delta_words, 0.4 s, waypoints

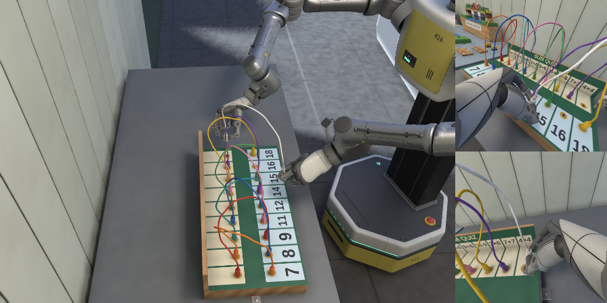R -4 953 1018, -13 71 -69, -98 0 19, 2, tips 18 38 122, 19 63 124, 7 49 68, -11 47 61. L 170 950 862, -57 71 42, 59 0 81, 2, tips 18 -37 122, 19 -62 124, 7 -48 69, -11 -46 62. Base. Camera 1056, 0 71 71, 100 0 0

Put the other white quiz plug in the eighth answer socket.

R right 2 near 25 tipaway 0 close 2t501505498i501494498m500499502r500500501 L left 28 near 2 tipaway 0 close 1t501493498i501506498m500500499r500499499 B500500500
